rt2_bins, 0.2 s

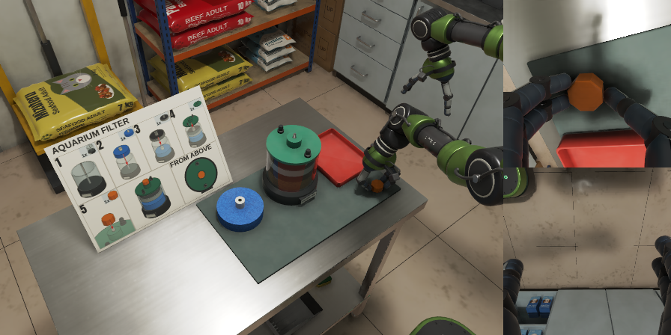R 606 -312 138, 0 0 -100, 100 0 0, 126, tips 0 -75 146, 12 74 147, -12 74 147. L 529 -8 32, -8 -16 -99, 42 89 -17, 32, tips 0 25 145, 12 -24 146, -12 -23 146. Base. Camera 165 779 966, 51 -44 -74, -65 -76 0

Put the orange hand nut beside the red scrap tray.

0 128 128 128 128 128 128 0 128 128 128 128 128 128 128 128 128 128 128 154 128 128 128 177 128 131 128 128 126 128 128 125 128 128 128 128
